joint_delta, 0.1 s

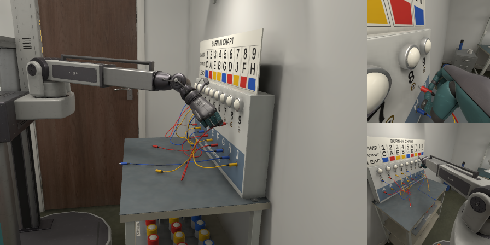R joints 38 88 219 -20 -40 77, 724 -553 222, 60 -4 -80, -5 -100 1, 0, tips 18 38 104, 19 57 103, 7 32 70, -8 28 64, -17 31 56. Torso joints 700. Base. Camera 330 -1456 469, 26 94 -23, 96 -26 2

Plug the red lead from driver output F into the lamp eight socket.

Rt501510494i501494497m500500501r500500499l501500500 B500500500
